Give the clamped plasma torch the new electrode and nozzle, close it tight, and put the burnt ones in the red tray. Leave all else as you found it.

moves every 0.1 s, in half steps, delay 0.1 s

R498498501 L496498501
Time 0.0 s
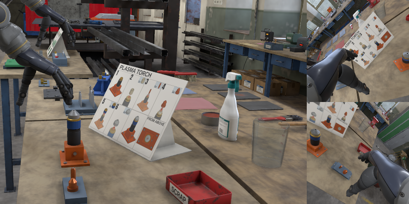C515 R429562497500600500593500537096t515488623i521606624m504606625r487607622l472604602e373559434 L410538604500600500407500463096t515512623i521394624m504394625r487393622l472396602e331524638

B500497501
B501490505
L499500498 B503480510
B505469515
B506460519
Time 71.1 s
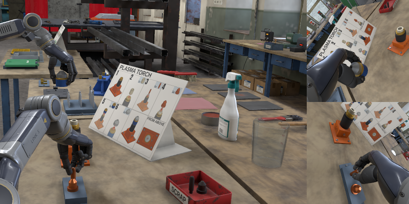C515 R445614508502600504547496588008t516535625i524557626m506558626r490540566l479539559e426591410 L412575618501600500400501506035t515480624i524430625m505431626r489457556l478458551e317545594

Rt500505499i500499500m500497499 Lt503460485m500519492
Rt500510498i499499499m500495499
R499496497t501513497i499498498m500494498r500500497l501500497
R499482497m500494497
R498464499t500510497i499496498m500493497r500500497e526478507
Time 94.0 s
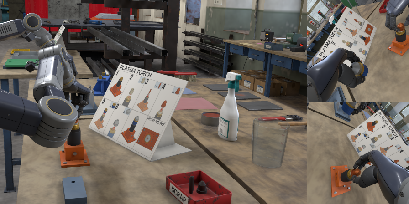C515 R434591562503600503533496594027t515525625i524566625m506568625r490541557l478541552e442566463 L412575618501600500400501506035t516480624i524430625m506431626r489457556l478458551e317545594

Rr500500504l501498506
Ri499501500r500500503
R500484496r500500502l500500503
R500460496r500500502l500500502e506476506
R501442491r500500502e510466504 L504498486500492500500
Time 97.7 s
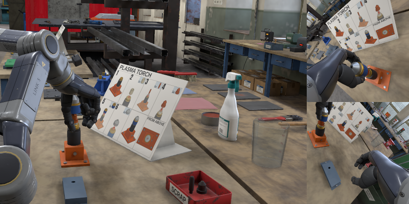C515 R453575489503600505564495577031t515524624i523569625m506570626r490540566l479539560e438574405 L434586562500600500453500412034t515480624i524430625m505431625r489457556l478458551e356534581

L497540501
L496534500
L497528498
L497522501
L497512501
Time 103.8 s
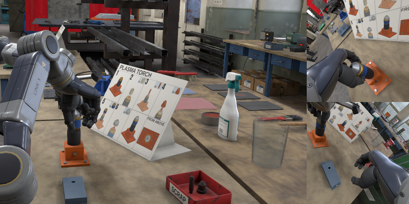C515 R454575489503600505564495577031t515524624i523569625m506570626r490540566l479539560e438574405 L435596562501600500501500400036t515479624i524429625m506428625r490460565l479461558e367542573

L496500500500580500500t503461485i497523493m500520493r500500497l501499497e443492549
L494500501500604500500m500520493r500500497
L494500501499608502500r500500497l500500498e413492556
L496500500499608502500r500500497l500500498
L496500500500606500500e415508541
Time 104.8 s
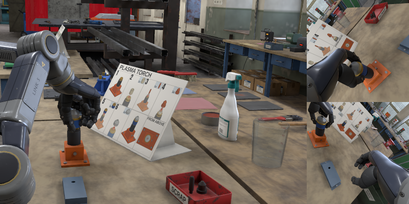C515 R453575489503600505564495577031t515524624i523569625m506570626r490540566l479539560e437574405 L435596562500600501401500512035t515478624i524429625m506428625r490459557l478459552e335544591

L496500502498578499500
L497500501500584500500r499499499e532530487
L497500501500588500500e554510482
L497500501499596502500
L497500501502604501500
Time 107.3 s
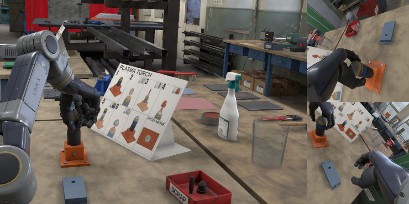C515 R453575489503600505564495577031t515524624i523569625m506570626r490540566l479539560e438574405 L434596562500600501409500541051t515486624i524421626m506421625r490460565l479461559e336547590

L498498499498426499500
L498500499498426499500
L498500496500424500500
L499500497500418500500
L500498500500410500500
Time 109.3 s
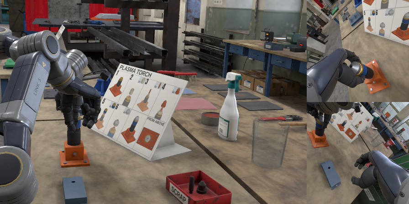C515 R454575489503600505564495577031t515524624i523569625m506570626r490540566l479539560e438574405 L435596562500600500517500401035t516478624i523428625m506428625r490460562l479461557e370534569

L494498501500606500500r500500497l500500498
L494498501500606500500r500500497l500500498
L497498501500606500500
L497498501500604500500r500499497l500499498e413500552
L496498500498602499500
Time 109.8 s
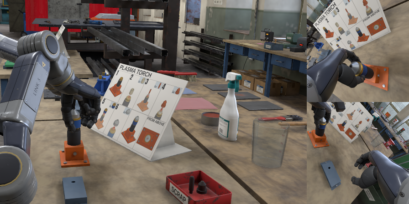C515 R454575489503600505564495577031t515524624i523569625m506570626r490540566l479539560e438574405 L435596562500600500433500425035t516478624i523429625m507428625r490460559l479461554e353532583

L496500500498596499500e424514535
L496500500498586499500r500499499l500499499
L496498500501578498500
L496498500499574497500
L497498501498572499500t502461485r500499499l500499499
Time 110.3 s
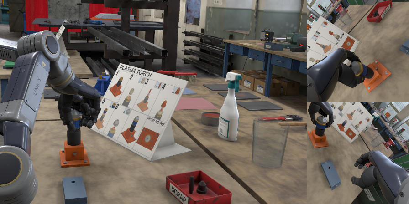C515 R454575489503600505564495577031t515524624i523569625m506570626r490540566l479539560e438574405 L435596562500600501400500506035t516478624i523428625m507428625r490458557l478459552e335538591

L497498501499574502500e506546499
L497498501500578500500e522558490
L497498501500584500500e542576479
L497500501499592502500
L497500501499600502500
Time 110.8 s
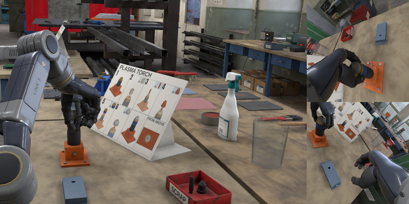C515 R453575489503600505564495577031t515524624i523569625m506570626r490540566l479539560e438574405 L435596562500600501432500573035t515478624i523429625m507428625r490458556l478458551e343553587

L497500501500604500500
L496500500500600500500e605466441
L497500501500594500500t502466489i498519495m499518494
L497498501500570500500t501485497i500508499m499508498
L496498500500538500500t501500500i500499500m500499500
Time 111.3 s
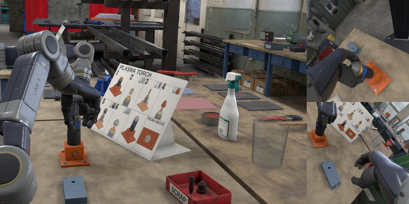C515 R453575489503600505564495577031t515524624i523569625m506570626r490540566l479539560e438574405 L435596562501600499511501599036t515479624i524429626m506428625r490458556l478458551e367547572

L496498500502516501500t500502500i499498500m500498500
Lt500502500i499497500m501497500
Lt500503500i500497500m501497500
Lt500508500i500493500m500493500r500500503l501502502
Lt500505500i500495500m500495500r500501504l500501502
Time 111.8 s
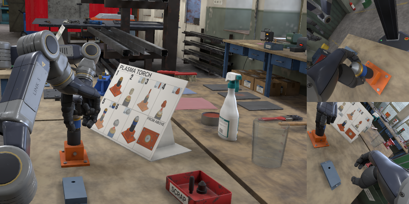C515 R453575489503600505564495577031t515524624i523569625m506570626r490540566l479539560e438574405 L435596562500600500518500598047t515484625i523423626m507422625r490458557l478459551e370546569

Lt500502500i500498500m499498500r500503504l501502505
L496500500500478500500r500501505
L496500500500442500500e432518559
L494500501501416498500r500500504l500500502
L494498501499402497500l500500502e400522570
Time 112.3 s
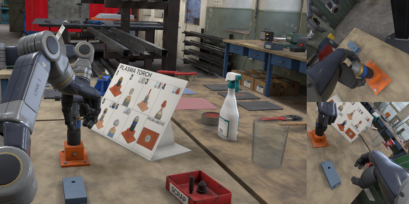C515 R454575489503600505564495577031t515524624i523569625m506570626r490540566l479539560e438574405 L435597562500600501481499598051t515486624i523421626m506420625r490459564l479461557e358549580

L496496500497396498500
L497498498498398499500r500500501l500500502
L499498497499402497500e429484531
L499498497499410497500
L498498499498418499500
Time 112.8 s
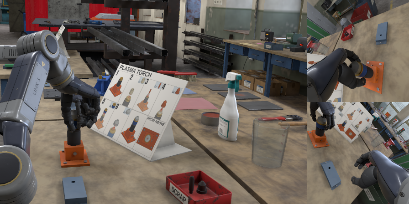C515 R453575489503600505564495577031t515524624i523569625m506570626r490540566l479539560e438574405 L434596562500600501410500544051t515486624i523421626m506420625r490460566l478461559e336547591

L498498499498424499500
L498498499498426499500
L497500498500424500500
L497500498500422500500
L499498497500416500500
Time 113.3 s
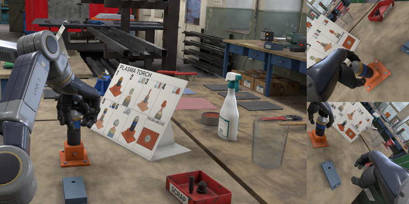C515 R453575489503600505564495577031t515524624i523569625m506570626r490540566l479539560e438574405 L434597562500600500402500482051t515486624i523421626m506420625r490460566l478461559e336539591

L500498500500408500500
L500498500500400500500e580490463
L498498499500394500500
L498498499500390500500e590504443
L497500498500390500500t500498500i500502500m500502500
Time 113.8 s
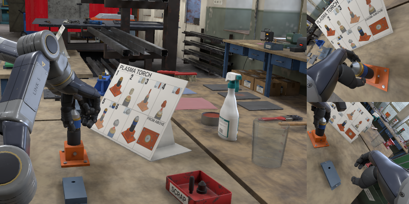C515 R453575489503600505564495577031t515524624i523569625m506570626r490540566l479539560e438574405 L435596562501600499463500407051t515486624i523421626m506420625r490460566l478461559e358536580

L498498499501390503500t500495500i500505500m500505500e582516429
L497502498498392503500t500495500i500505500m500505500e574508426
L495502497499422502500t500495500i500506500m500505500e548496445
Lt500501500i500506500m500505500
L493498500500494500500i500501500m500505500
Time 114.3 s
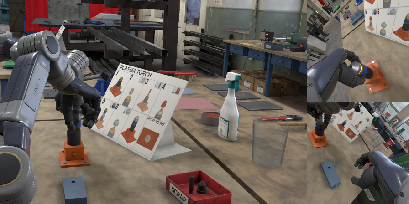C515 R454575489503600505564495577031t515524624i523569625m506570626r490540566l479539560e438574405 L435596562501600500537500407040t515482625i524427626m506426626r490460566l478461559e373537566

Lt501490498i500506498m500505498
L497498498t502473494i499513497m500511496r500500498l501500498
Lt503460486i498519494m499517493r500500497
L498498499500532500500t503460486i497520494m499518493l501500497
L497498501500576500500t503460485i497522493m499520492r500500497e457480546
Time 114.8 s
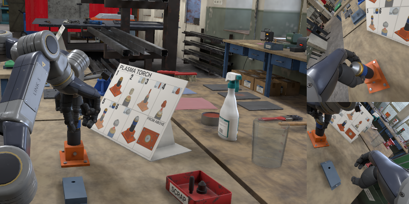C515 R454575489503600505564495577031t515524624i523569625m506570626r490540566l479539560e438574405 L435596562500600500528500404035t515479624i524429625m505428625r491460563l479461557e371537568

L497498501500600500500r500500497l500500498
L496498500500606500500l500500498
L496498500500606500500r499500497l500500498
L497498501500606500500
L496498500500606500500t503461485i497523493r500499497l500499498e413502549
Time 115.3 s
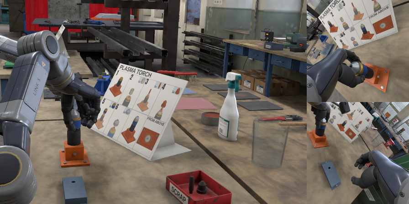C515 R453575489503600505564495577031t515524624i523569625m506570626r490540566l479539560e438574405 L435596562500600500444500417035t515479624i524429625m505429625r490460559l479460554e356534581

L496498500498604499500
L496498500498594499500e429516531
L496498500499582497500m501520492r499499499l500499499
L496498500499576497500
L496498500498574499500
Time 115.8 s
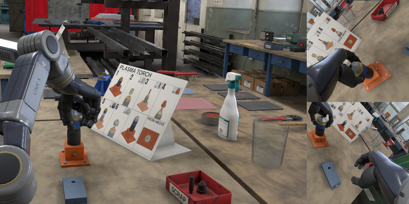C515 R454575489503600505564495577031t515524624i523569625m506570626r490540566l479539560e438574405 L435596562500600501400500497035t515478624i523428625m506428625r490459557l478459552e335538591

L496498500500572500500r500499499l500499499
L496498500500572500500e512540496
L496498500499578502500e528532489
L496498500499584502500
L496500500499588502500e566520473
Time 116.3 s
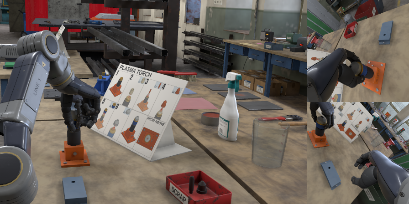C515 R454575489503600505564495577031t515524624i523569625m506570626r490540566l479539560e438574405 L435596562500600501418500558035t515478624i523429625m506428625r490458556l478458551e337547590

L496500500499596502500
L496498500499602502500
L497500501499600502500
L497500501500592500500t502470490i498517495m500516494r500499500
L496498500501562498500t500489498i499506499m500506499
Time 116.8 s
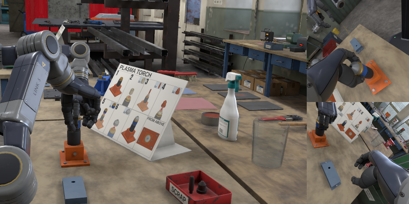C515 R454575489503600505564495577031t515524624i523569625m506570626r490540566l479539560e438574405 L435597562500600500495500600035t515479624i523429625m506428625r490458556l478458551e359548578

L496498500500532500500t500501500i500499500m500499500r500501500
L494498501500514500500t500502500i500498500m500498500r500501500
Lt500502500i500497500m500497500
Lt500503500i500496500m500496500
Lt500506500i500493500m500493500r500500503l501502502
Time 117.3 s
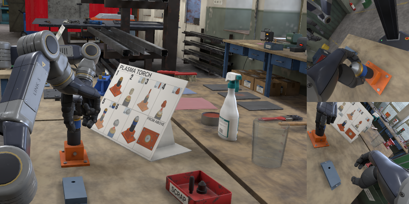C515 R453575489503600505564495577031t515524624i523569625m506570626r490540566l479539560e438574405 L435596562501600500518500598043t515482624i524425626m506424626r490458556l478458551e370546570

Lt500505500i500496500m500495500r500501503l500501503
L497500498502496501500t500502500m500499500r500501507l500501504
L496500500502466501500l500501503e466504535
L496500500500432500500l501502504
L494498501498412499500r500500502e402520573
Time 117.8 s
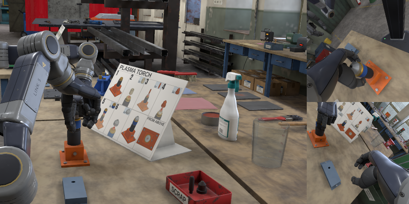C515 R454575488503600505564495577031t515524624i523569625m506570626r490540566l479539560e438574405 L435597562499600501493499600051t515486624i524421626m506421626r490459563l478460556e362547577

L494496501499400497500r500500502l501501503
L496498500499394497500r500500502e400504555
L498498496498398496500
L499496497498404496500e435460528
L499496497498416499500
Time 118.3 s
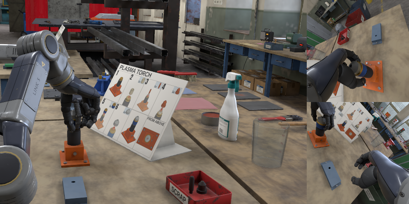C515 R453575489503600505564495577031t515524624i523569625m506570626r490540566l479539560e438574405 L434597562500600501416500554051t515486624i524421626m506421626r490459566l479461559e338545590

L498498499498426499500e480434506
L498500499498430499500
L497498498498430499500e506452494
L498498496500430500500e516478493
L498498496500430500500
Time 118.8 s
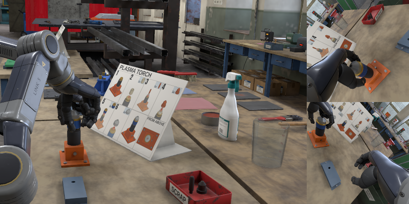C515 R453575489503600505564495577031t515524624i523569625m506570626r490540566l479539560e438574405 L434597562500600500401500490051t515486624i524421626m506421626r490459566l479461559e337531590

L500498500500422500500
L500498500500412500500e563480471
L498500499500402500500
L498498499501394498500e586498452
L498500499500392500500
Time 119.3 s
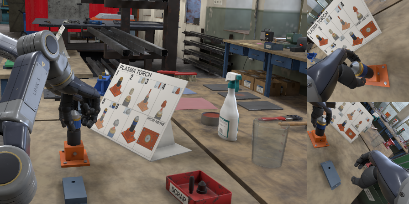C515 R453575489503600505564495577031t515524624i523569625m506570626r490540566l479539560e438574405 L434597562501600500442500419051t515486624i524421626m506421626r490459566l479461559e353528582

L498498499499390502500e586514438
L496500500499390502500t500495500i500505500m500506500
L496500500501390503500e575526429
L495502497499414502500t500495500i500505500m500506500
L495500497499458502500t500501500i500505500m500506500
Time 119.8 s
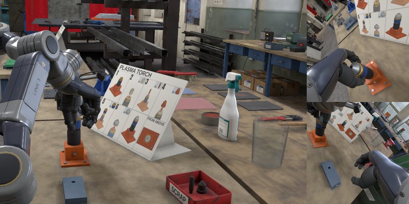C515 R454575489503600505564495577031t515524624i523569625m506570626r490540566l479539560e438574405 L435596562501600500533500406041t515482624i524425626m506426626r490459566l479461559e372533566

Lt500501500i500506500m500501500
Lt501500500i500501500m500502499
Lt501484497i499507498m500508497r500500499l500499499
Lt502470492i498513496m499515495r500500497l500499498
L498500499500524500500t502471492i498514496l501500497
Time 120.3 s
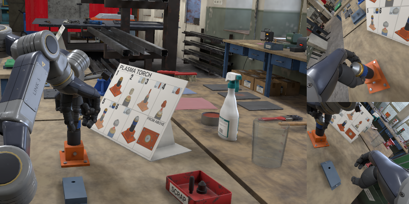C515 R453575489503600505564495577031t515524624i523569625m506570626r490540566l479539560e438574405 L435597562500600500537500407036t515480624i524429625m506428625r490459565l479461558e373534565

L497498501500566500500t502469491i498516496m499516494r500500497l501500497
L497498501501596498500t503466489i498518495m500518493r500500497e441470557
L496498500501606498500t501473493i499515497m500515495r500500497l500500498
L496498500500608500500t502472491i499515496r500500497l500500498e423478558
L497500501500606500500t502468489i498517495m500517493l500500498
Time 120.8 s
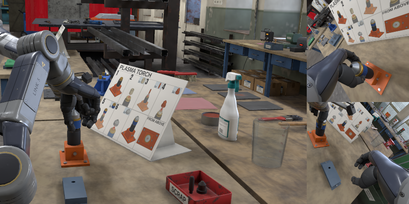C515 R453575489503600505564495577031t515524624i523569625m506570626r490540566l479539560e438574405 L435597562500600500456500410036t516479624i524429625m506429625r490460560l479461554e358528579

L497500498500606500500t502464487i498519494m500519492r500499497l500499498e412504554
L497500498498606499500t502462486i498520494m499520492e416506544
L496500500498598499500t502463486l500499499e429498531
L496500500500584500500r499499499l500499499
L496498500500572500500
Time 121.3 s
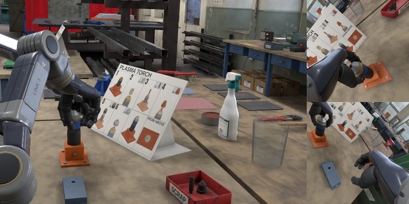C515 R453575489503600505564495577031t515524624i523569625m506570626r490540566l479539560e438574405 L435597562500600501403500474035t515478624i525429625m506428625r490459557l479460552e340527588

L496498500498568499500
L496498500498568499500r500499499l500499499
L496498500498568499500
L497498501499572502500e519592493
L497498501499582502500e543596480
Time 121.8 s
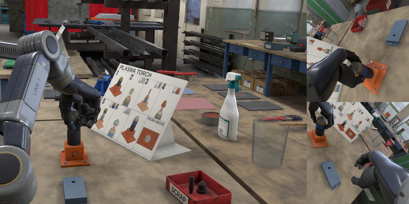C515 R453575489503600505564495577031t515524624i523569625m506570626r490540566l479539560e438574405 L435597562501600501411500545035t515478624i525429625m505428625r490457556l478458551e336545591

L496500500499592502500
L496500500500600500500
L496500500500604500500
L496500500500602500500e606470439
L496500500502596501500t503467489i497518495m500519493
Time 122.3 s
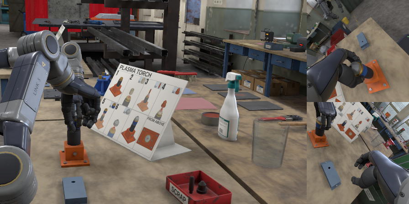C515 R453575489503600505564495577031t515524624i523569625m506570626r490540566l479539560e438574405 L435597562501600500481500598035t514478624i525429625m505428625r490457556l478458551e358550580

L496500500502570501500t502484496i498508498m500509497
L496498500500540500500t500501500i500499500m500499500
L494498501500518500500t500501500i501498500m500498500
Lt499502500i501497500m500497500
Lt500503500i500497500m500497500
